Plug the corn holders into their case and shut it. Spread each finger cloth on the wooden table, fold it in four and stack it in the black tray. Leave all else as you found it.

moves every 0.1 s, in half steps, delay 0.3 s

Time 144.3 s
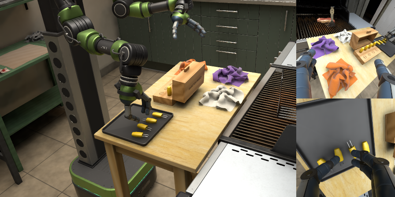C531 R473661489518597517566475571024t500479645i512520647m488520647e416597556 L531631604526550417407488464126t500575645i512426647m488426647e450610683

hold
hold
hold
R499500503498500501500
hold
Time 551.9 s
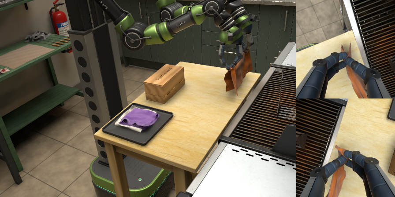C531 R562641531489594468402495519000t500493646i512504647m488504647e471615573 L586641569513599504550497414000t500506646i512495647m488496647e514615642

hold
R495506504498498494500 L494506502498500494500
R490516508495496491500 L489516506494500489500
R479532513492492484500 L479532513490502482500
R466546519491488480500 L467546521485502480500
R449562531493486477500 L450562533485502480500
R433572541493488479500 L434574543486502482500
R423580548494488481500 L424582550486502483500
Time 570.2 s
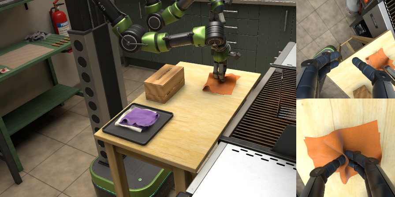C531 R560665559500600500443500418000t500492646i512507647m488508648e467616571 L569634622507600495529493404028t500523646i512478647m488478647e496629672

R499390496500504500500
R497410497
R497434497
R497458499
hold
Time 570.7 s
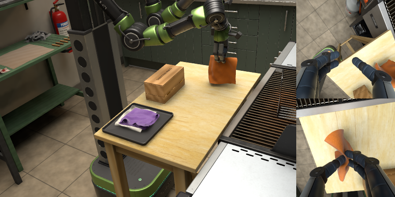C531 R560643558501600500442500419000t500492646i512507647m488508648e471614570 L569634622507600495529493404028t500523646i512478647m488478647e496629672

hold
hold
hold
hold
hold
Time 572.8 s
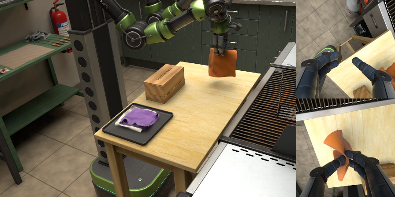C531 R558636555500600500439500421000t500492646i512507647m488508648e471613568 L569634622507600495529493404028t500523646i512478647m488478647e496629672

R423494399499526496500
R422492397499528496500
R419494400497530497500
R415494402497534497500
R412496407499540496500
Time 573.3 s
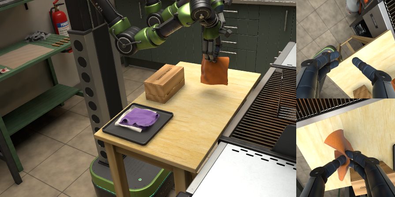C531 R547635538502600499429501430000t500493646i512506647m488508648e464616563 L569634622507600495529493404028t500523646i512478647m488478647e496629672

R412496411499546496500
R412496417501548496500
R412496419499548496500
R414498423499548496500
R417498428498548494500
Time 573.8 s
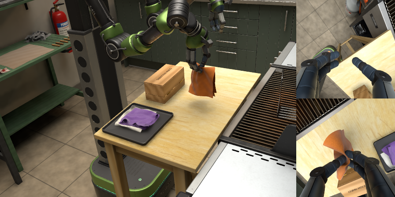C531 R528634516505600497412503453000t500493646i512506647m488507647e451621559 L569634622507600495529493404028t500523646i512478647m488478647e496629672

R421500440500548494500
R425500451500548494500
R429500464502548493500
R432502474502548493500
R436502479502546493500
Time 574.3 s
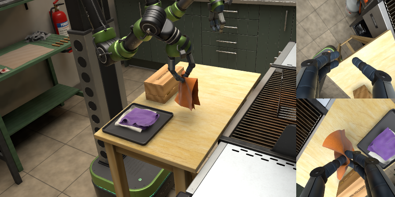C531 R512634502508600496402507483000t500493646i512506647m488507647e443623559 L569634622507600495529493404028t500523646i512478647m488478647e496629672

R437502481500546494500
R437502481500548494500
R437502481501548491500
R441502481501546491500
R446500482502542493500
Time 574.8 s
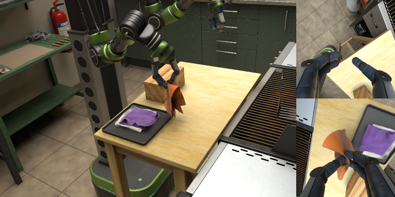C531 R498634495511599494402512517000t500493646i512506647m488507647e435627563 L568634622507600495529493404028t500523646i512478647m488478647e496629672

R454502488501534496500
R465500490501526497500
R478500497499516498500
R489498497
hold
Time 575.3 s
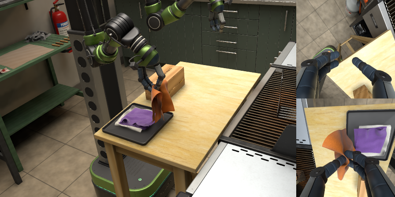C531 R487635491514599491413516547000t500493646i512506647m488507647e429629569 L568634622507600495529493404028t500523646i512478647m488478647e496629672

hold
hold
hold
hold
hold
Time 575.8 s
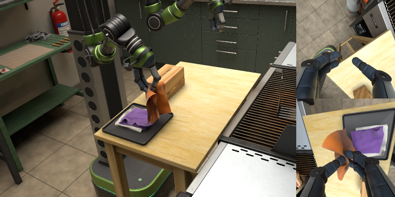C531 R484635490514598490417517553000t500493646i512506647m488507647e428629570 L569634622507600495529493404028t500523646i512478647m488478647e496629672

hold
hold
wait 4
R494510506499500496500
R489524510496500493500
R477544518492500490500
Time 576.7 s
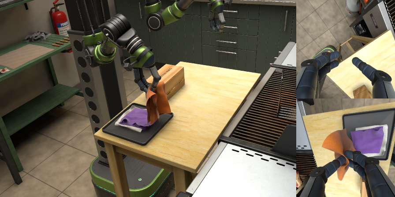C531 R484635490514599490417517553000t500493646i512506647m488507647e428629570 L569634622507600495529493404028t500523646i512478647m488478647e496629672

R463556529491500486500
R445568539491500486500
R433572547491500486500
R426576552492500488500
R425578552492500490500
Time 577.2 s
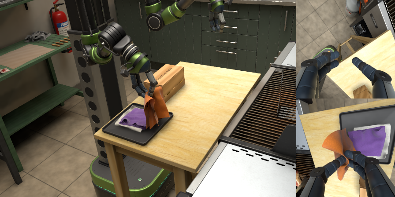C531 R480642493520597487418524552000t500493645i512506647m488507647e423630578 L569634622507600495529493404028t500523646i512478647m488478647e496629672

R429574546493500492500
R438566541496500493500
R450552533496502495500
R464538525
R477522514
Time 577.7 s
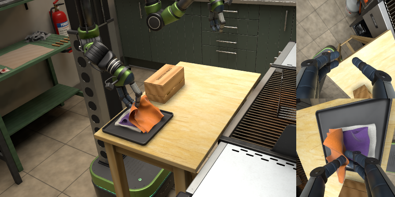C531 R466658503528594482420533550000t500493645i512506647m488507647e415630602 L568634622507600495529493404028t500523646i512478647m488478647e496629672

hold
hold
hold
hold
R497498503t500514492i500488494m500489494
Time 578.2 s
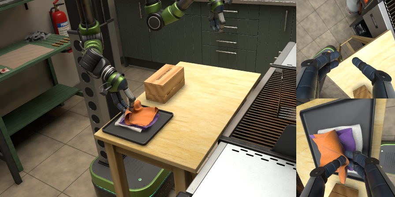C531 R460664507529594480421535550000t500493645i512506647m488507647e415628611 L569634622507600495529493404028t500523646i512478647m488478647e496629672

R495498504501498502500t500502497i500499497m500500497
R495498504t500488499i500512499m500512499
R495498504503500503500t500483501i500517500m500516500
R495496504t500483502i500517501m500515501
R493496504503500503500t500491501i500509501m500508501
Rt500497500i500503500m500503500
R493498504501500504500
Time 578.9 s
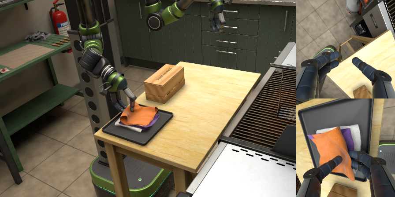C531 R460664507528594481420534550020t500481645i512518646m488518646e415628611 L569634622507600495529493404028t500523646i512478647m488478647e496629672

R495498504501500504500
R495498504501500504500
R495496504503500503500
R493496504503500503500
R489496506504500507500
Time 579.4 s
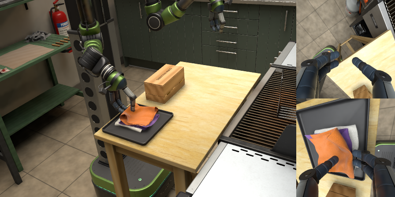C531 R459664508526595483420531551030t500476645i512523646m488523647e415628611 L569634622507600495529493404028t500523646i512478647m488478647e496629672

R486494509508500510500
R477490514512500517500
R474482517514500523500
R480458515514496525500
R490436509513492521500
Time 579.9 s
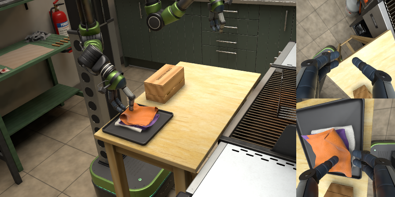C531 R457663509521597486418525552030t500476645i512523646m488523647e415628610 L569634622507600495529493404028t500523646i512478647m488478647e496629672

R499430503509492516500
R503442501506494511500
R503464501504496505500
hold
hold
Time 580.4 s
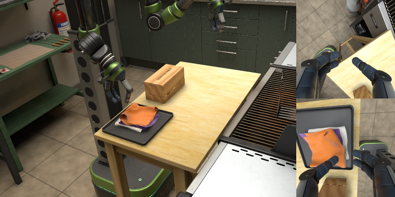C531 R454653511507600495414508550030t500476645i512523646m488523647e416630601 L569634622507600495529493404028t500523646i512478647m488478647e496629672

hold
hold
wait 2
R505502490
R511506475497502497500
R521510455496504493500
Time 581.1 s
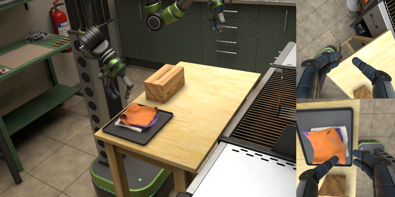C531 R454650511506600496413507549030t500476645i512523646m488523647e416630599 L569634622507600495529493404028t500523646i512478647m488478647e496629672

R528516438494506489500
R534526424494506487500
R531538422492506488500
R513554449493506492500
R494564481
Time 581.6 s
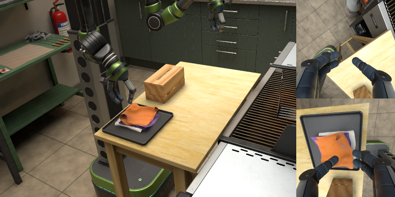C531 R458652503510599494415511551030t500476645i512523646m488523647e417631595 L569634622507600495529493404028t500523646i512478647m488478647e496629672

R482562504
R480548511
R486528509499500498500
hold
hold
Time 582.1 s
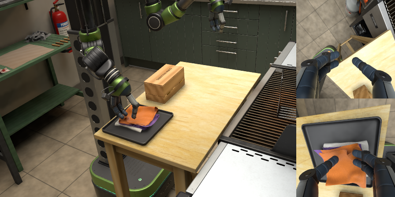C531 R460664496514599491417517553030t500476645i512523646m488523647e418631592 L568634622507600495529493404028t500523646i512478647m488478647e496629672

hold
R499490503
R499478504
R499462504
R499452504
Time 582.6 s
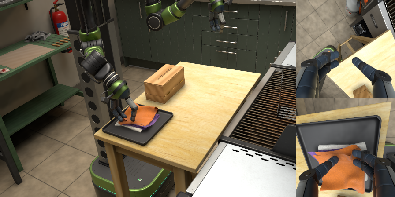C531 R459667496515599491417517553030t500476645i512523646m488523647e418631594 L569634622507600495529493404028t500523646i512478647m488478647e496629672

R501452502
R501462502
R499476503
R499488503
hold
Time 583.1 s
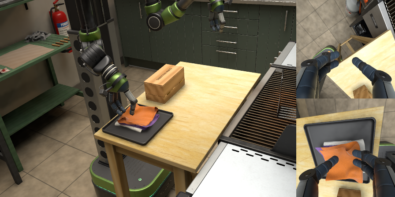C531 R459659497515598490417517553030t500476645i512523646m488523647e418631593 L569634622507600495529493404028t500523646i512478647m488478647e496629672

hold
hold
R509492508501500504500t500496500i500504500m500504500
R522488516504500507500t500487500i500513500m500513500
R542486532506500511500t500480500i500521500m500520500
R558488548509500514500t500477500i500524500m500524500
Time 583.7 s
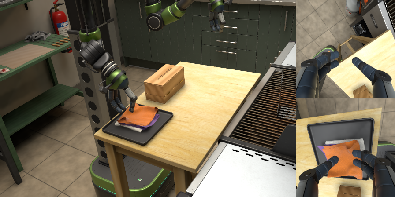C531 R459657497514599491417517553030t500476645i512523646m488523647e418631592 L569634622507600495529493404028t500523646i512478647m488478647e496629672

R566490560509500516500i500517500m500517500
R567492564511500515500
R557496557510500511500
R543498543507500508500
R525500525504500505500
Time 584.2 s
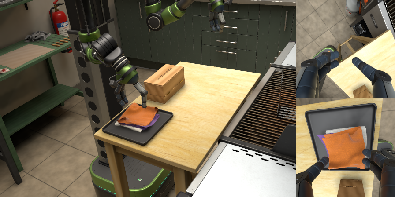C531 R468655504506600495416508553079t500451646i512548647m488548647e418631590 L569634622507600495529493404028t500523646i512478647m488478647e496629672

hold
R502498506
hold
R499498503
hold
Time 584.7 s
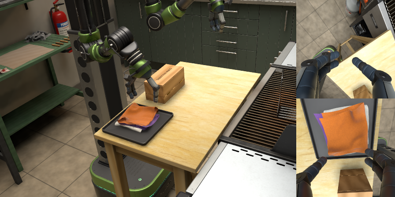C531 R476654512500600500415500553085t500448646i512551647m488551647e418631589 L569634622507600495529493404028t500523646i512478647m488478647e496629672

hold
R494512500
R489526497
R487546498
R489560499
R494560500
R496552501
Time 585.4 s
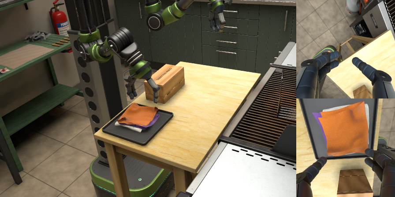C531 R476656512500600500415500553085t500448646i512551647m488551647e418631590 L569634622507600495529493404028t500523646i512478647m488478647e496629672

R496532501
hold
R499504503
hold
hold
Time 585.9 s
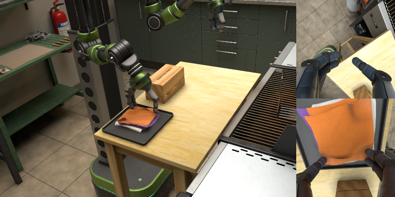C531 R474667512500600500415500553085t500448646i512551647m488551647e416631593 L569634622507600495529493404028t500523646i512478647m488478647e496629672

hold
R498486501
R498468501
R497444497
R495422491500498500500
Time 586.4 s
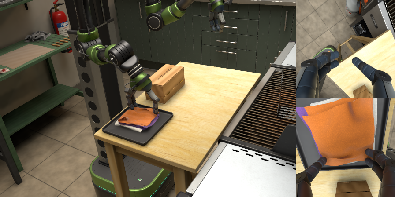C531 R475668512500600500415500553085t500448646i512551647m488551647e416631593 L569634622507600495529493404028t500523646i512478647m488478647e496629672

R489406474499494498500
R482398458499488498500
R477396444497484497500
R475396437497484497500
R476402439497484497500
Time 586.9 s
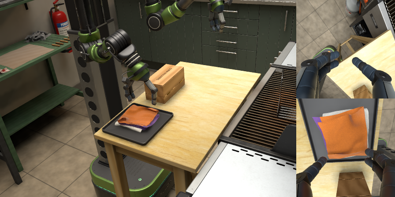C531 R474654509501600499414501552085t500448646i512551647m488551647e418631589 L569634622507600495529493404028t500523646i512478647m488478647e496629672

R477410444497486497500
R481426456497488497500
R486444469
R491466484
R496484493500498500500
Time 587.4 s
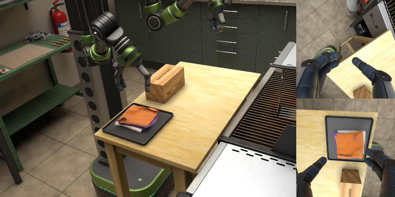C531 R469634497503600497409504542085t500448646i512551647m488551647e425630572 L569634622507600495529493404028t500523646i512478647m488478647e496629672

hold
hold
hold
R499498503
hold
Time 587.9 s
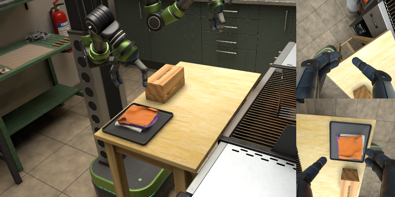C531 R468629493504600497408505540085t500448646i512551647m488551647e427628565 L568634622507600495529493404028t500523646i512478647m488478647e496629672

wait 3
R497488497t500491500i500509500m500509500 L500490506499500498500t500508500i500492500m500492500
R493478492499498498500t500483500i500517500m500517500 L499478511t500517500i500483500m500484500
R487462481497498497500t500481501i500517501m500517501 L499462515499500496500t500523500i500476500m500477500
R483450474496496495500t500487500i500514500m500514500 L500450519497500497500t500526500i500473500m500474500
R481442466496496495500t500492499i500508499m500508499 L501442523496500495500t500527500i500473500m500472500
R481440466496496495500 L502440525496500495500t500526500i500478500m500477500
R482448472 L501450521t500519500i500483500m500483500
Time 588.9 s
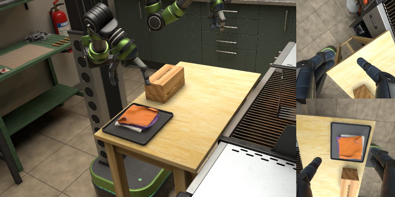C531 R467625491505600496408506539121t500430646i512568647m488568647e428627561 L569630623509599495528492404066t500542646i512459647m488460647e497629671

R487460479497498499500 L499460517499500496500t500511499i500487499m500488499
R492474488499498498500 Lm500493499
L498488507
hold
hold
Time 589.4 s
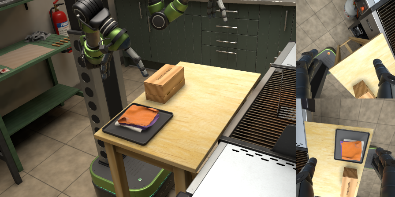C531 R464615485508600494407510537126t500425645i512574646m488574646e428624552 L569620627511599493528490405126t500573646i512429647m488429647e501628671

hold
hold
hold
L501498504
hold
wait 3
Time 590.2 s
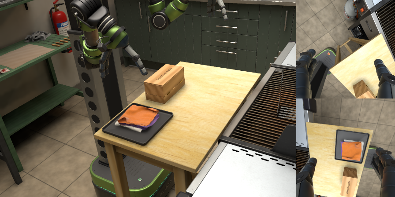C531 R464613484509599494407510536126t500425645i512574646m488574646e428623550 L569618627512599493528490405126t500575646i512426646m488426647e502627671

L499500503
hold
hold
hold
hold
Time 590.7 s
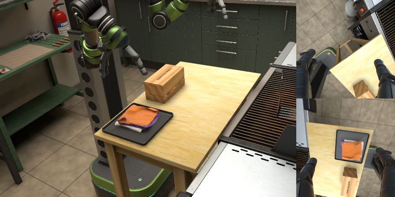C531 R464613484509599494407510536126t500425645i512574646m488574646e428623550 L569618627512599493528490405126t500575646i512426646m488426647e502627671

hold
hold
hold
hold
hold
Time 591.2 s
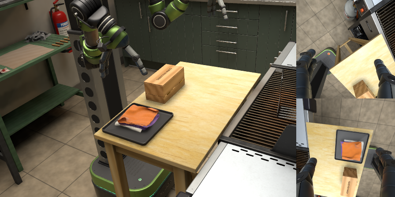C531 R464613484509599494407510536126t500425645i512574646m488574646e428623550 L569619627512599493528490405126t500575646i512426646m488426647e502627671

done
